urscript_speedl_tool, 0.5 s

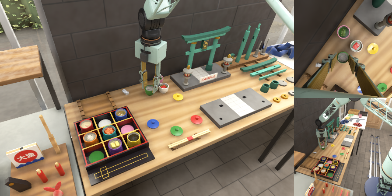R 22 615 798, 0 100 0, 83 -1 -56, 50. Base. Camera 1468, 1 66 75, 100 -1 0

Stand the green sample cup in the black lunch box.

speedl(in_tool([-0.030, 0.004, -0.096, 0.00, 0.00, 0.00]), a=5)
rq_move(191)
set_base([0.000, 0.000, 0.000])
